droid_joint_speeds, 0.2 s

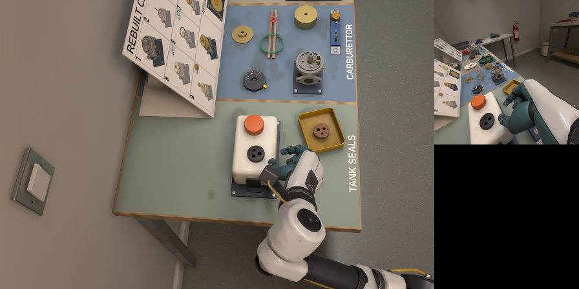R joints 52 10 78 -50 -101 120, 593 -464 972, 57 -46 -68, -63 -78 0, 8, tips 15 30 124, 15 63 125, 7 44 74, -10 40 66, -21 39 59. Torso joints 242. Base. Camera 546 -106 1815, 19 -39 -90, -97 -21 -12

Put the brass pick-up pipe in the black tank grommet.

[-0.70, 0.00, 1.04, -0.16, -0.04, 0.01, 0.90, 0.000, 0.000, 0.000, 0.000, 0.000, 0.000, 0.000, 0.000, 0.000, 0.000, 0.000, 0.000, 0.000, 0.000, 0.000, 0.000, 0.000, 0.000, 0.00]
